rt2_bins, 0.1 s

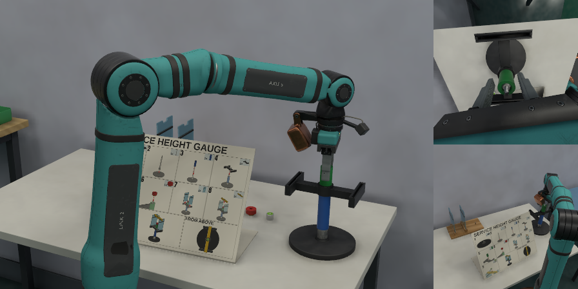R 527 -381 212, 0 0 -100, -99 -11 0, 50. Camera -1015 -723 840, 87 37 -34, 39 -92 0

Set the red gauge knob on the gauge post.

0 128 128 134 128 128 128 140
